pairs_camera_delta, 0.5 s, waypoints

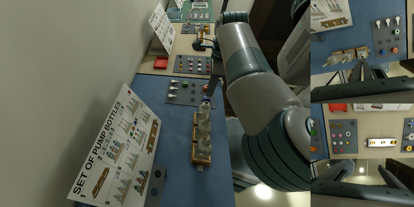R 438 -574 943, 7 64 76, 36 -73 58, 128. L 225 -47 596, 6 64 76, 24 -75 61, 7. Base. Camera 662, -7 -64 -77

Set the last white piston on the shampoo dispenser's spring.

R: position x=+0 y=+0 z=+0 | L: position x=+2 y=+22 z=+27 grip=-7 | base forward=+0 left=+0 turn_left=+0.0
